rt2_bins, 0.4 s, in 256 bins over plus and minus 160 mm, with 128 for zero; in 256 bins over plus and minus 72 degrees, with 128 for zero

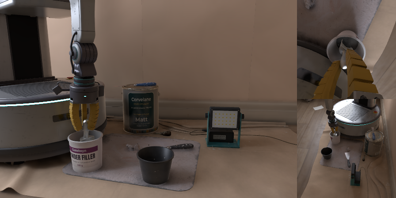R 362 -5 144, -11 0 -99, 85 -52 -10, 21. Camera 1031 -414 402, -66 72 -21, 73 68 -1

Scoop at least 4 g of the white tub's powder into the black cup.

0 145 131 128 128 112 129 250
